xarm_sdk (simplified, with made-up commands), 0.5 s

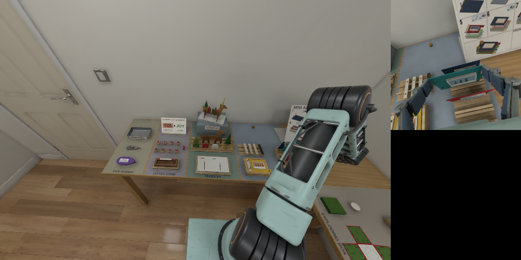R 518 -448 166, 71 -1 -70, -1 -100 0, 119. Base. Camera 1 138 780, 71 3 -71, 5 -100 0
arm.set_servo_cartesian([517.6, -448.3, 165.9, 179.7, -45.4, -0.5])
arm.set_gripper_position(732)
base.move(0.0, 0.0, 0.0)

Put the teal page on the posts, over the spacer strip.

arm.set_servo_cartesian([509.5, -399.2, 197.4, 180.1, -24.6, -0.3])
arm.set_gripper_position(684)
base.move(0.0, 0.1, 0.0)
